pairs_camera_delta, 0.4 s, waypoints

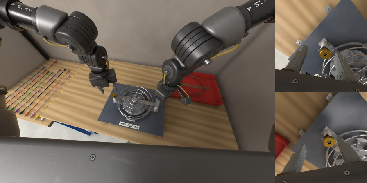R 126 45 460, 0 57 82, -76 53 -37, 66. L -155 -9 497, 0 57 82, 96 -23 16, 58. Base. Head 3 55. Camera 583, 0 -57 -82

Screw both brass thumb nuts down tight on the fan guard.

R: position x=+63 y=-27 z=-26 rotation rx=-0.1 ry=+0.0 rz=+0.0 grip=+44 | L: position x=-53 y=-50 z=-10 rotation rx=+0.0 ry=-4.7 rz=-6.8 grip=+52 | base forward=+0 left=+0 turn_left=+0.0
